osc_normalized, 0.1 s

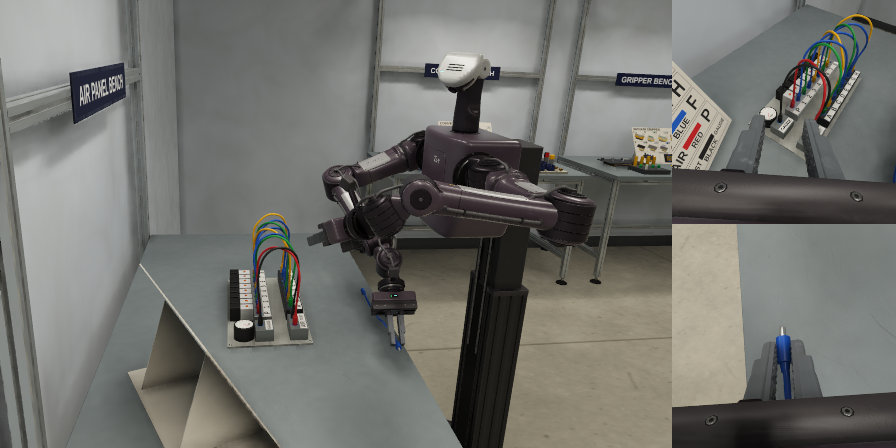R 291 283 72, 5 73 -68, 99 -10 -3, 12. L 497 310 346, 44 -76 -47, -86 -50 0, 33. Base. Camera 705 1451 742, -20 -93 -30, -98 19 5

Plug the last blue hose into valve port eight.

[0.064, -0.094, 0.096, 0.008, 0.123, -0.094, 1.00, 0.001, -0.002, 0.000, 0.000, 0.000, 0.000, 0.40, 0.000, 0.000, 0.000]
